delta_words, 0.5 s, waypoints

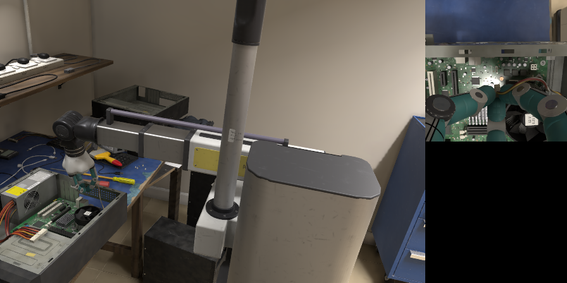R -365 659 977, 7 98 17, 66 8 -74, 0, tips 0 -9 147, 9 6 147, -3 2 146. Camera 784, 4 41 91, 99 -10 0

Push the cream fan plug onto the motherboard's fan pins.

R down 54 tipaway 0t500505498i493495496m505497497
